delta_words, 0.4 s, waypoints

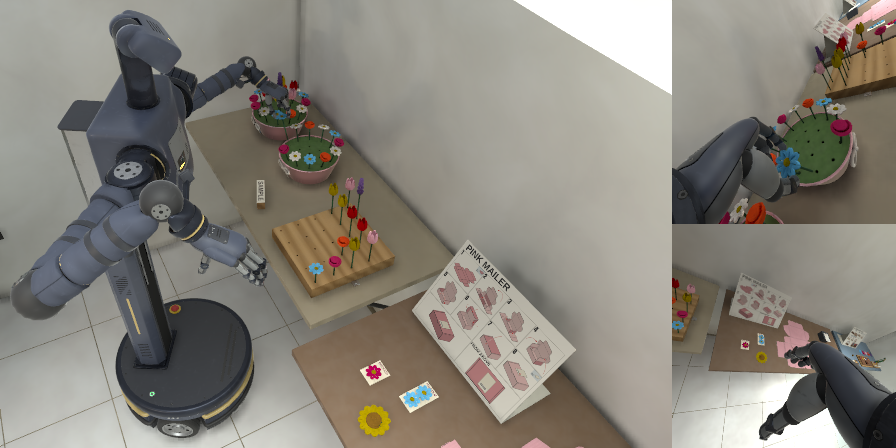R -154 824 687, 0 100 0, 100 0 0, 96, tips 15 -12 123, 21 106 124, 4 106 125, -13 107 122, -28 104 102. L -134 1151 1752, 24 96 -13, -90 27 33, 27, tips 15 -17 124, 15 -74 125, 6 -45 62, -10 -42 56, -22 -42 51. Base. Camera 1321, 5 70 71, 100 -7 0

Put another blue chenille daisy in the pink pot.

R right 0t500500500 L right 4 down 16 near 3 tipnear 1 close 15t500489498i501512498m500500500r500501500l501501501 B500500500
